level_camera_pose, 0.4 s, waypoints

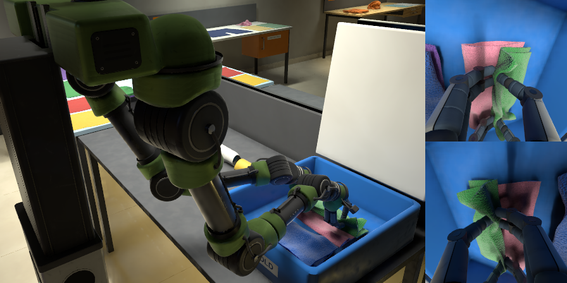R 385 777 1021, 29 94 20, -77 35 -54, 2, tips 0 -11 145, 12 6 145, -12 9 144. L 300 778 1127, 29 94 21, 77 -35 53, 0, tips 0 8 144, 12 -10 146, -12 -8 146. Base. Camera 1644, -2 42 91, 100 4 0
R596694505529594520423535446002t500500500i500500500m500500500 L575694532529594521577465553000t500500500i500500500m500500500 B500500500

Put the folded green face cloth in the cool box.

R596695505528594520423534446000t500523488i500484493m500485494 L575695531528594520577465554000t500477487i500519491m500518491
